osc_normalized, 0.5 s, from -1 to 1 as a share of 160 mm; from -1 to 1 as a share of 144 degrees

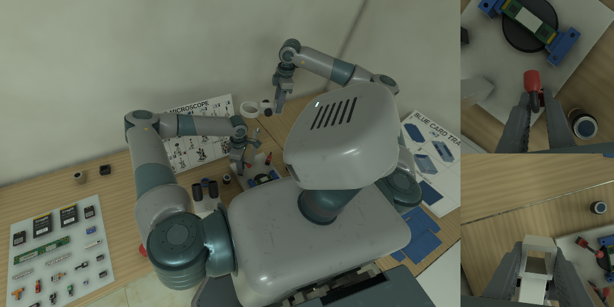R 645 -270 268, -2 -6 -100, -97 22 0, 40. L 489 -66 61, -10 -15 -98, -82 57 0, 19. Base. Camera -62 220 909, 59 -24 -77, -29 -95 8

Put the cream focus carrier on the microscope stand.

[0.000, 0.000, 0.000, 0.000, 0.000, 0.000, 0.53, 0.004, 0.003, 0.096, 0.000, 0.000, 0.000, 0.50, 0.000, 0.000, 0.000]
